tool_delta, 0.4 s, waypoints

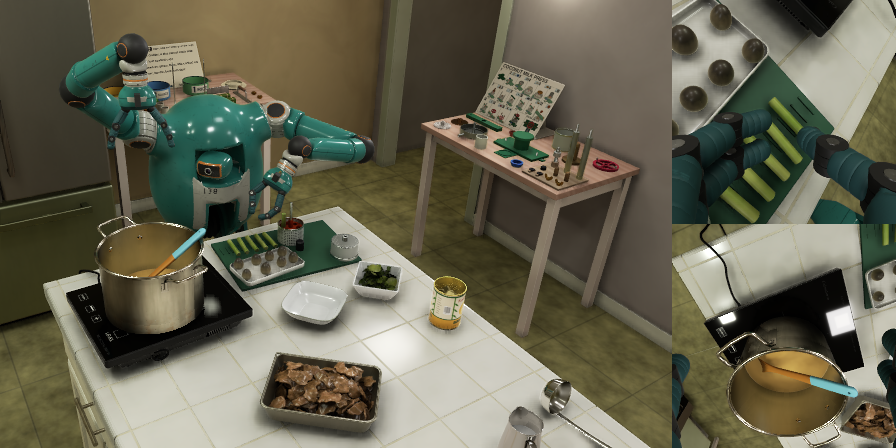R -461 692 1582, 3 99 -11, 96 1 28, 126, tips 0 -75 146, 12 74 147, -12 74 147. L -181 979 1755, -50 74 -46, -86 -36 35, 17, tips 0 18 146, 12 -16 146, -12 -16 147. Base. Camera 1115, 3 50 87, 100 -6 0

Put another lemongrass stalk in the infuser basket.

R500500500t500500500i500500500m500500500 L500504540534477469501t500500500i500500500m500500500
